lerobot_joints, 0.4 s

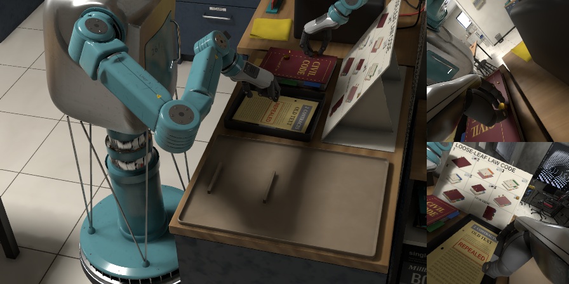R joints 76 31 -82 131 31 -89 104, 436 -21 103, 2 33 -94, 100 -6 0, 37, tips 15 11 124, 15 82 126, 6 43 74. L joints 89 30 -92 44 105 -112 -154, 517 324 47, 0 0 -100, 99 17 0, 13, tips 16 -33 124, 24 -61 125, 6 -60 125. Torso joints 255. Base. Camera 806 -1446 1143, -27 73 -63, 95 30 -5
{"right_j1.pos": 75.5, "right_j2.pos": 30.7, "right_j3.pos": -82.1, "right_j4.pos": 130.6, "right_j5.pos": 31.0, "right_j6.pos": -88.7, "right_j7.pos": 103.5, "right_grip.pos": 38, "right_thumb_x.pos": 15.4, "right_thumb_y.pos": 11.1, "right_thumb_z.pos": 124.4, "right_index_x.pos": 15.4, "right_index_y.pos": 82.1, "right_index_z.pos": 125.6, "right_middle_x.pos": 6.4, "right_middle_y.pos": 43.5, "right_middle_z.pos": 74.1, "left_j1.pos": 89.1, "left_j2.pos": 30.2, "left_j3.pos": -92.5, "left_j4.pos": 44.5, "left_j5.pos": 104.6, "left_j6.pos": -111.5, "left_j7.pos": -154.2, "left_grip.pos": 13, "left_thumb_x.pos": 15.5, "left_thumb_y.pos": -32.9, "left_thumb_z.pos": 123.9, "left_index_x.pos": 24.3, "left_index_y.pos": -61.4, "left_index_z.pos": 124.9, "left_middle_x.pos": 6.4, "left_middle_y.pos": -60.0, "left_middle_z.pos": 125.4, "t1.pos": 255.4, "forward.pos": 0.0, "left.pos": 0.0, "turn_left.pos": 0.0}

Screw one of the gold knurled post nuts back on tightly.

{"right_j1.pos": 75.5, "right_j2.pos": 30.7, "right_j3.pos": -82.1, "right_j4.pos": 130.6, "right_j5.pos": 31.0, "right_j6.pos": -88.6, "right_j7.pos": 103.5, "right_grip.pos": 38, "right_thumb_x.pos": 15.9, "right_thumb_y.pos": 11.0, "right_thumb_z.pos": 124.4, "right_index_x.pos": 15.5, "right_index_y.pos": 82.6, "right_index_z.pos": 125.9, "right_middle_x.pos": 6.3, "right_middle_y.pos": 43.6, "right_middle_z.pos": 73.8, "left_j1.pos": 84.2, "left_j2.pos": 45.2, "left_j3.pos": -83.7, "left_j4.pos": 56.5, "left_j5.pos": 118.4, "left_j6.pos": -92.2, "left_j7.pos": -109.6, "left_grip.pos": 15, "left_thumb_x.pos": 15.8, "left_thumb_y.pos": -32.1, "left_thumb_z.pos": 123.8, "left_index_x.pos": 24.3, "left_index_y.pos": -63.4, "left_index_z.pos": 124.9, "left_middle_x.pos": 6.2, "left_middle_y.pos": -60.0, "left_middle_z.pos": 124.8, "t1.pos": 255.7, "forward.pos": 0.0, "left.pos": 0.1, "turn_left.pos": 0.0}
